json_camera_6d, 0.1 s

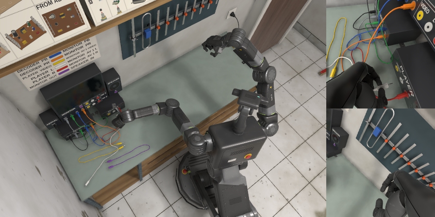R 256 -309 1375, -6 44 89, -71 -65 27, 8, tips 18 31 106, 18 64 108, 7 43 74, -10 40 66, -22 39 60. L -301 58 1677, -2 -25 97, 72 -67 -17, 1, tips 18 -35 106, 19 -56 108, 7 -45 64, -10 -43 56, -22 -42 51. Base. Camera 1604, 6 -44 -89
{"right": {"position": [0.256, -0.309, 1.375], "rotation": [-0.700, 0.619, -0.356, -0.711, -0.648, 0.273], "gripper": 0.008, "thumb": [0.018, 0.031, 0.106], "index": [0.018, 0.064, 0.108], "middle": [0.007, 0.043, 0.074], "ring": [-0.010, 0.040, 0.066], "little": [-0.022, 0.039, 0.060]}, "left": {"position": [-0.301, 0.058, 1.677], "rotation": [-0.692, -0.695, -0.194, 0.722, -0.672, -0.166], "gripper": 0.001, "thumb": [0.018, -0.035, 0.106], "index": [0.019, -0.056, 0.108], "middle": [0.007, -0.045, 0.064], "ring": [-0.010, -0.043, 0.056], "little": [-0.022, -0.042, 0.051]}, "base": [0.000, 0.000, 0.000]}

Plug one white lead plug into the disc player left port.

{"right": {"position": [0.255, -0.309, 1.375], "rotation": [-0.700, 0.618, -0.357, -0.711, -0.648, 0.273], "gripper": 0.008, "thumb": [0.018, 0.031, 0.106], "index": [0.018, 0.064, 0.108], "middle": [0.007, 0.043, 0.074], "ring": [-0.010, 0.040, 0.066], "little": [-0.021, 0.039, 0.060]}, "left": {"position": [-0.300, 0.061, 1.685], "rotation": [-0.682, -0.709, -0.178, 0.731, -0.659, -0.179], "gripper": 0.000, "thumb": [0.019, -0.039, 0.104], "index": [0.020, -0.052, 0.106], "middle": [0.007, -0.045, 0.064], "ring": [-0.010, -0.043, 0.055], "little": [-0.022, -0.042, 0.051]}, "base": [0.000, 0.000, 0.000]}
